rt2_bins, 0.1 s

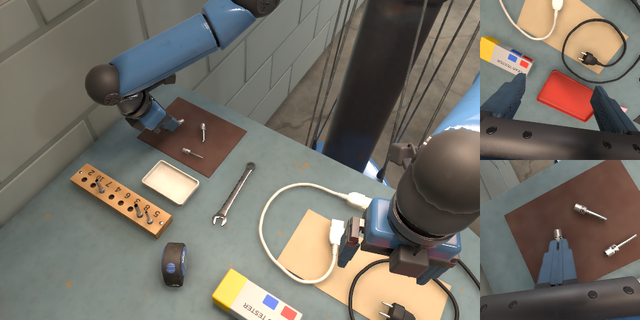R 241 -477 33, -40 30 -86, 60 80 -1, 1. L 562 -42 229, 0 0 -100, 0 100 0, 94. Base. Camera 799 -189 745, -57 -12 -82, -23 97 1

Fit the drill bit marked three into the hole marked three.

0 128 128 134 128 128 128 255 128 128 128 128 128 128 0 128 128 128
